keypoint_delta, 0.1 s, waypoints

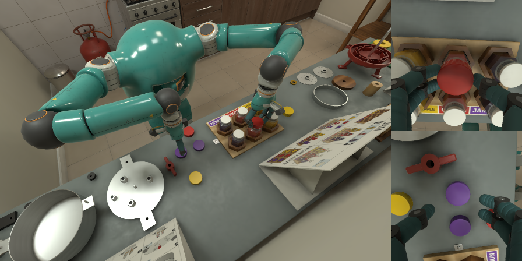R -100 584 349, -1 100 0, -36 0 93, 61, tips 0 -40 145, 12 39 146, -12 38 147. L 207 559 428, 1 100 -4, -88 -1 -48, 41, tips 0 29 145, 12 -29 146, -12 -29 146. Base. Camera 1464, -5 82 58, 100 6 0

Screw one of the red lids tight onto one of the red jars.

R500501499499499505502499497t500500500i500499500m500501500 L500506500512501507488501493t500475491i500519495m500519495 B500500500
